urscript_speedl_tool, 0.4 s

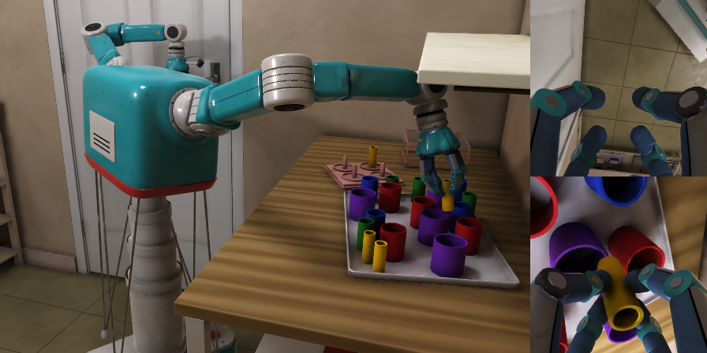R 373 354 941, 25 93 -26, 22 -32 -92, 18, tips 0 -16 122, 15 0 122, 0 15 122, -15 0 122. L -318 312 1834, -1 100 0, 59 0 -81, 31, tips 0 23 123, 22 0 123, 0 -22 123, -22 0 123. Base. Camera 474, 0 33 94, 100 -1 0

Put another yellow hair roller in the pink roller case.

speedl(in_tool([-0.002, -0.220, -0.077, 0.03, -0.01, 0.00]), a=5) # right
rq_move(249) # right
set_thumb([0.000, 0.000, 0.000]) # right
set_index([0.000, 0.000, 0.000]) # right
set_middle([0.000, 0.000, 0.000]) # right
set_ring([0.000, 0.000, 0.000]) # right
speedl(in_tool([0.000, 0.000, 0.000, 0.00, 0.00, 0.00]), a=5) # left
rq_move(191) # left
set_thumb([0.000, 0.000, 0.000]) # left
set_index([0.000, 0.000, 0.000]) # left
set_middle([0.000, 0.000, 0.000]) # left
set_ring([0.000, 0.000, 0.000]) # left
set_base([0.000, 0.000, 0.000])
